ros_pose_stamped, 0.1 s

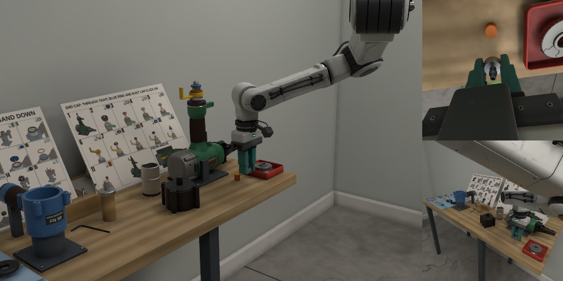R 760 11 51, 0 0 -100, 25 -97 0, 25. Camera -342 912 555, 79 -55 -28, -58 -81 -3
pose: {position: {x: 0.7601, y: 0.0111, z: 0.0507}, orientation: {x: -0.992, y: -0.125, z: 0.000, w: 0.001}}
gripper: {position: 0.0254}

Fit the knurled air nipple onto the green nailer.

pose: {position: {x: 0.7686, y: 0.0158, z: 0.0986}, orientation: {x: -0.985, y: -0.173, z: 0.000, w: 0.001}}
gripper: {position: 0.0008}
